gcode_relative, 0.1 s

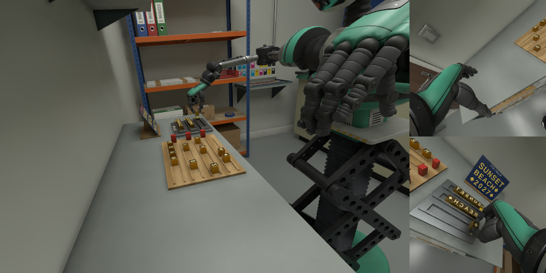R 494 -397 70, 2 -1 -100, 100 5 2, 6, tips 15 32 124, 16 61 125, 7 45 62, -10 43 56, -22 41 51. L 402 359 234, 0 0 -100, -100 0 0, 96, tips 15 12 123, 21 -106 124, 4 -106 125, -12 -107 122, -28 -104 102. Camera 623 563 317, -15 -91 -37, -98 19 -8

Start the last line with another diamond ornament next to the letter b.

T1 G91 G1 X-0.2 Y0.0 Z-0.7 A0.0 B0.0 C0.0 S0.0
